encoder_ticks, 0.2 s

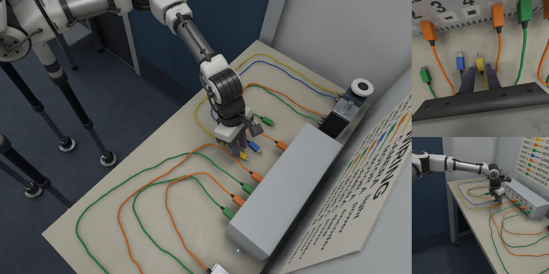R joints -54 94 97 93 -85 -65 -26, 854 58 38, 33 -9 -94, -25 -97 0, 26. Torso joints 636. Camera 871 -346 751, -14 48 -86, 93 37 5
1429,3121,3149,3109,1077,1313,1752,26,636

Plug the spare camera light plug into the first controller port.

1444,3122,3171,3089,1072,1335,1761,0,630
